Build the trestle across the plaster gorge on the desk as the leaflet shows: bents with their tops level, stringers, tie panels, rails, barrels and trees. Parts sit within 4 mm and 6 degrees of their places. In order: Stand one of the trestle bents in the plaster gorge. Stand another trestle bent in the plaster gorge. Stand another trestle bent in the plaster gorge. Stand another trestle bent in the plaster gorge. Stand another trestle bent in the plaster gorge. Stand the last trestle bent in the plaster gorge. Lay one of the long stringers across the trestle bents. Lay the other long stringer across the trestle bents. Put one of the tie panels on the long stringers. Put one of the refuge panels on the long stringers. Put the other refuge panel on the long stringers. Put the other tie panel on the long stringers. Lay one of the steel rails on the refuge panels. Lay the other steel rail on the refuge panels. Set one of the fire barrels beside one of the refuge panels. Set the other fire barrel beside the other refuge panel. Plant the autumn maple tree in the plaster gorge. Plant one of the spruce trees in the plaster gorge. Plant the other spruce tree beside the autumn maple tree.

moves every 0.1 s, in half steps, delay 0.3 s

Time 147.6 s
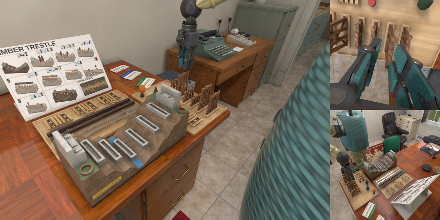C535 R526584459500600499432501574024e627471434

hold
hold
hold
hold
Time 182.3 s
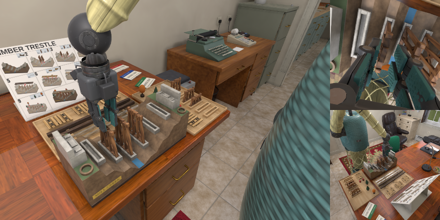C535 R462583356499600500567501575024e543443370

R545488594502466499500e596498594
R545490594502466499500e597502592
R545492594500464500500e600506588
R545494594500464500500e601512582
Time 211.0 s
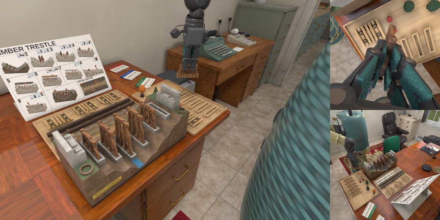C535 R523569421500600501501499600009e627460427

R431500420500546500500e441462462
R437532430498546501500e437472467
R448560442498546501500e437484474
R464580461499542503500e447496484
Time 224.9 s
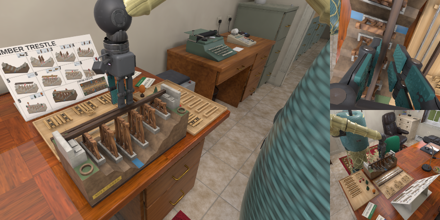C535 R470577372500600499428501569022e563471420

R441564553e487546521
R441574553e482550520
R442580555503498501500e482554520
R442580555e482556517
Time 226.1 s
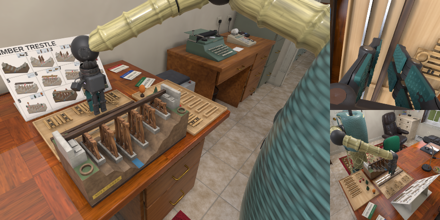C535 R436613405501600499427501569022e540507422

hold
R499504498
hold
hold
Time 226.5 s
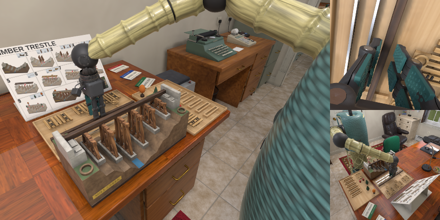C535 R435617406500600500427501569022e538510422

hold
R498512501
R498520501500502500500
R499524498
R499522498
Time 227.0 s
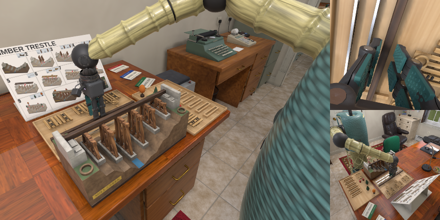C535 R435618406500600500427500569022e538510422

R497518499
R498512501
hold
R499504498
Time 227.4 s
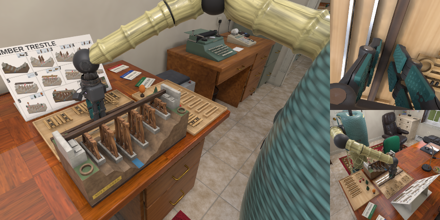C535 R435622406500600500428500569022e537512422

R497502499501500502485
R497502499
R499502498500500500500
hold
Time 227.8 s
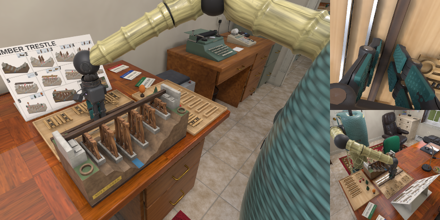C535 R435623406500600500428500569021e537512422

hold
R498502501
hold
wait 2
R499496498
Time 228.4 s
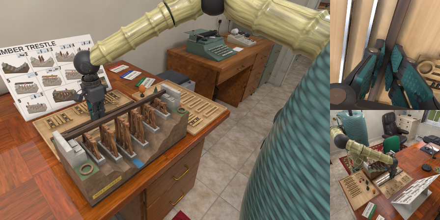C535 R435623406500600500428500569012e537512422

R499484498
R499462498e531472517
R499442498
R504420495
R507402492e545430511
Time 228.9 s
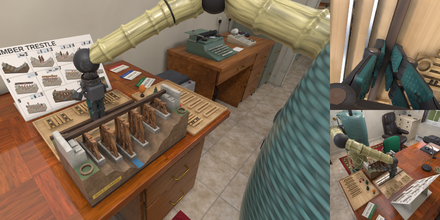C535 R435619406499600500428500569012e538510422

R512396484e551430512
R520398479e554428510
R530402471e561424509
R539410459e565426509
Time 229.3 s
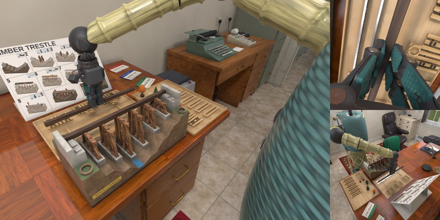C535 R436598404499600500428499569012e543498422

R551424448e570430508
R563442438e572434509
R572466428e572442509
R576484424e568450509
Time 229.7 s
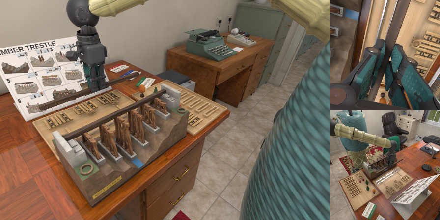C535 R445578396499600500428499569012e553483421

R578498423e563458510
R576504424e561462509
R573508427e556466505
R566510434e551472505
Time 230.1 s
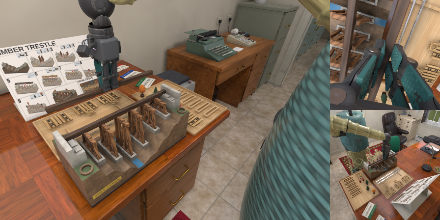C535 R462573380499600501428499569012e562472420

R550516450
R534522467
R517520481
R503514494
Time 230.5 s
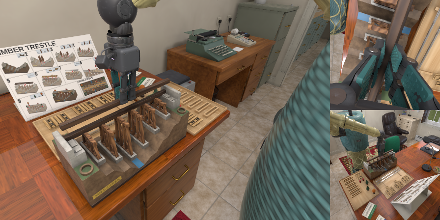C535 R475574367499600500428499569012e566467419

R499508498
hold
hold
hold
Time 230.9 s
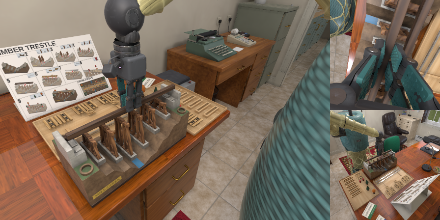C535 R479577364500600500428500569012e566466418

hold
R497506499
R498510497
R498512497
R497512499
R498512501
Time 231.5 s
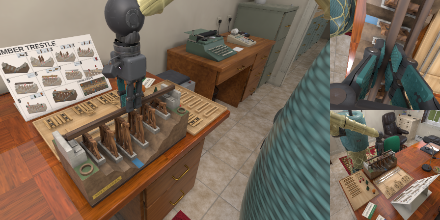C535 R479578364500600500428500569012e566467418

R500512500
R499512498
R497512499e526504517
R497512499
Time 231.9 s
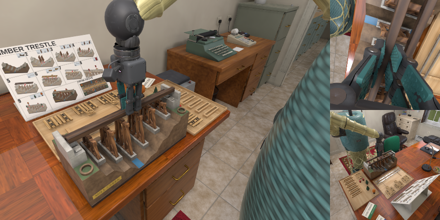C535 R479580364500600500428500569012e565467418

R497512499
R499512498
R499512498
R499514498
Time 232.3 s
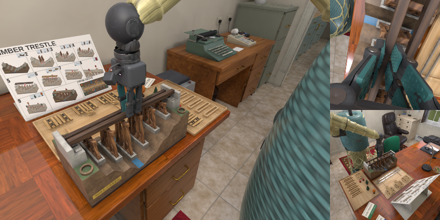C535 R479582364500600500428500569012e564469419

R497514499
R497512499
R499510498
R499508498
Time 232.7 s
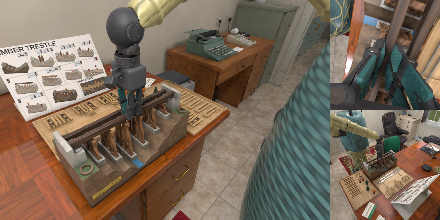C535 R479585364500600500428500569012e563470419

hold
hold
hold
R499502498500500500510
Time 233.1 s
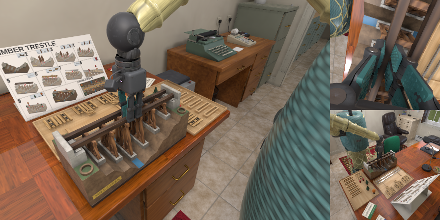C535 R479586364500600500428500569012e562470419

hold
hold
R498502501
hold
hold
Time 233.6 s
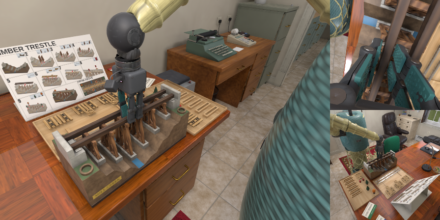C535 R479586364500600500428500569022e562470419

hold
R497496499
R500486500
R508472507500508500500e552480514
R519462517500520500508e572472516
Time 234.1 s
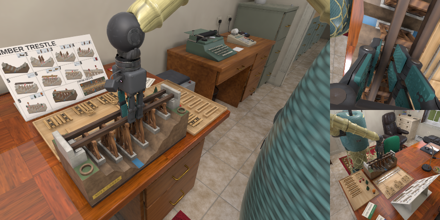C535 R479586364500600500428500569022e562470419

R541466539499536498500e594466519
R563476556499548498517e617462522
R573484566500554500500e627466524
R577490569502558499510e629470520
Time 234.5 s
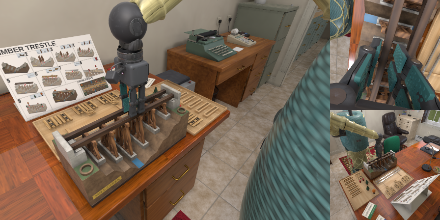C535 R482579367500600500436500577028e571465420

R578496570501558497500e630476517
R576500571499558498509e628480514
R578502570499558498500e628484509
R579500572501558497510e628488505
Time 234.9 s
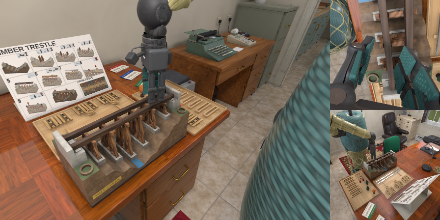C535 R496576380499600500468500595050e587460422

R578500570502558499500e628492502
R575504570502558499509e623496500
R572522565501558497500e604504500
R562542559501556497503e582510501
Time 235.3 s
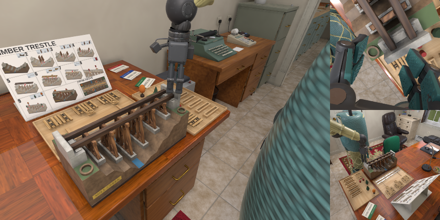C535 R516575398499600499518501598069e614456423

R542570540501550497500e542514508
R522594522502542499500e500520516
R507606508503524498500e476528523
R501606502e468536528
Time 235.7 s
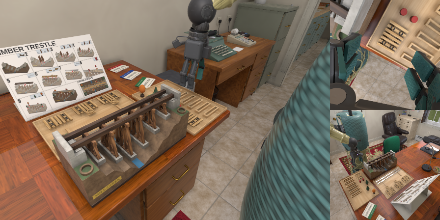C535 R531582411499600499558502582080e625457424

R498602501e469540530
R498592501e476540526
R499574498
R499554498
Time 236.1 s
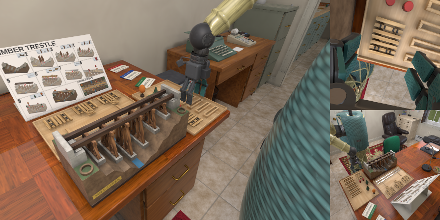C535 R533604413500600499570500572080e612464430

R497532499
R499518498
R499508498
hold
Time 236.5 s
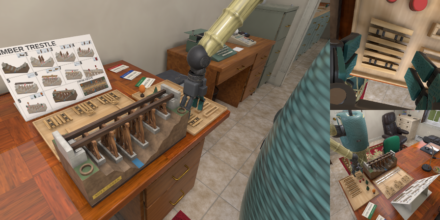C535 R533618413500600499569500572080e603470433

hold
hold
hold
R500510500
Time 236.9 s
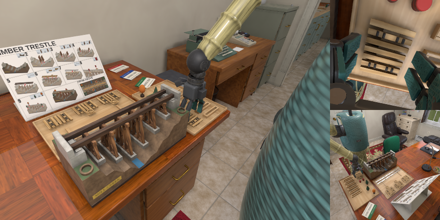C535 R533620413500600500569500572080e603470433

R500518500
R499524498
R499524498e524514514
R499518498e529514513
R498512501e527506507
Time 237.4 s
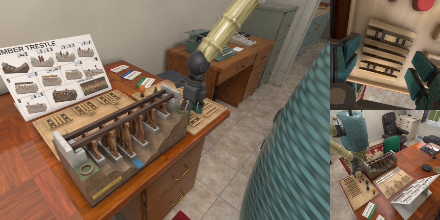C535 R533623413500600500569500572080e601471433

R497508499e528500505
Re530498504
hold
R500502500500500500483
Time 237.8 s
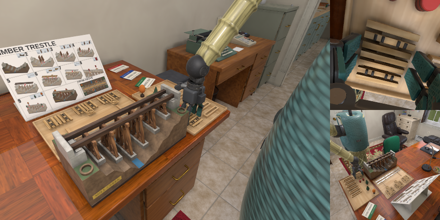C535 R533626413500600500569500572080e600474435

hold
hold
hold
hold
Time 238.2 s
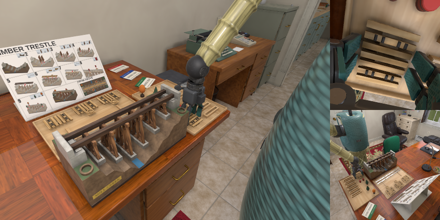C535 R533626413500600500569500572071e600474435

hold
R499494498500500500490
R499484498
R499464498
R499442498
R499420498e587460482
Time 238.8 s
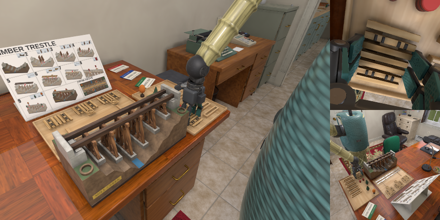C535 R533624413500600499569501572071e601473434

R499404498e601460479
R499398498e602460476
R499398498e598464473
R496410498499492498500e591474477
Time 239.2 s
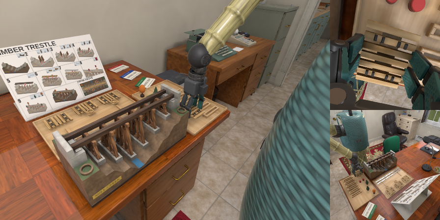C535 R533610413499600500569501572072e612463429

R496422498499482498500e583488484
R492432498499464498500e578498494
R486440492500448500500e566508501
R472452484500442500500e542512505
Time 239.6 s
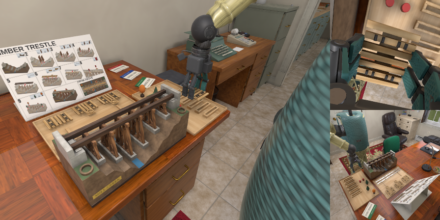C535 R533588413499600500566501575071e625456424

R459464477500442500500e519514510
R451484471499442498500e496518514
R444498468500442500500e484522516
R443502466500442500500e481522518
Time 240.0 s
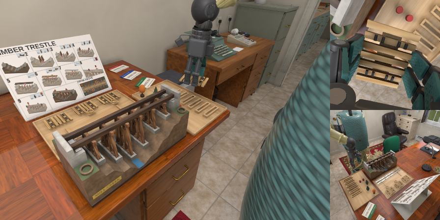C535 R529575411499600500532501595071e627457424

R443502466500442500500e478522518
R443504466500442500500e478524518
R443506466500442500500e480524517
R444506468499442503500e479524515
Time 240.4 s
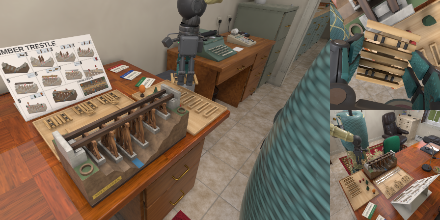C535 R518574404501600499488501599071e614460427

R446508467499444503500e481524516
R453516472500452500500e483524514
R463522480500464500500e492524514
R480520489500480500500
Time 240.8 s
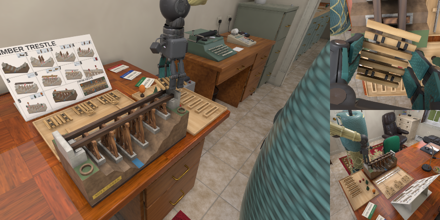C535 R505575396500600500445501584071e602465429

R495512496
hold
hold
R497502499500500500500
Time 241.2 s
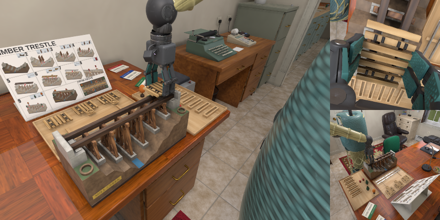C535 R499578393501600500428501569071e595468430

hold
hold
hold
R499506498
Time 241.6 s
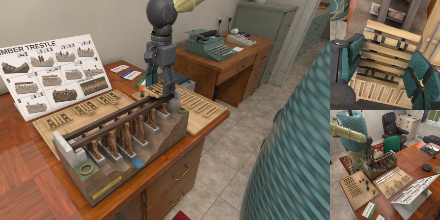C535 R499578393500600500428501569071e595468430

R500510500
R498512501
R497512499
R499512498
R499512498
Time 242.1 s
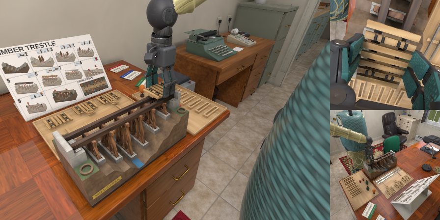C535 R499580393500600500428501569071e595469431

R499512498
R497512499
R497512499
R499512498
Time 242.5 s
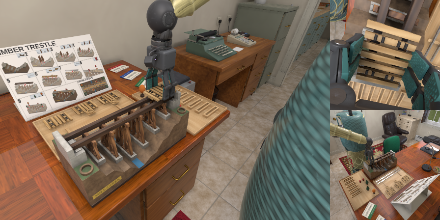C535 R499582393500600500428500569071e594469431

R500512500
R500510500
R500506500
hold
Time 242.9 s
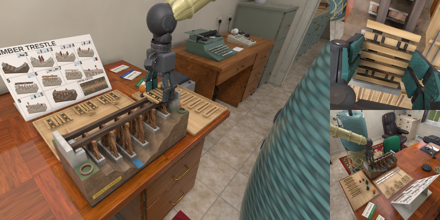C535 R499584393500600500428501569071e593470431

hold
R497502499500500500510
hold
hold
R499502498
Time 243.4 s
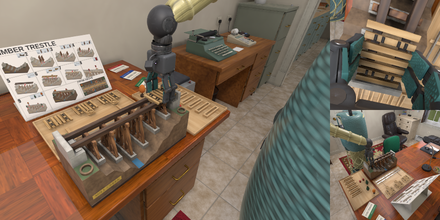C535 R500585393500600499428501569071e593470431

hold
hold
R499496498
R497486499500498500500e540502509
R491472505500494500500
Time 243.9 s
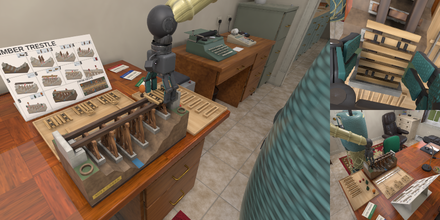C535 R499585393500600499428501569081e593470431

R483464514499488498496
R458466531499472498500
R436478549500460500491e508528518
R424492560500452500500e498542524
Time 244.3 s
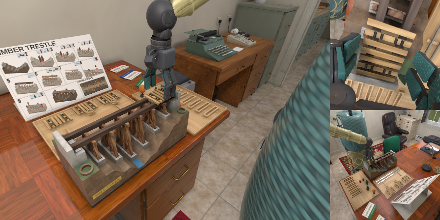C535 R498579395500600499425501566081e595470431

R421500567500450500495e487544521
R419502568501448502500e481542518
R418506566501448502496e478546518
R418514566501448502500e474548515
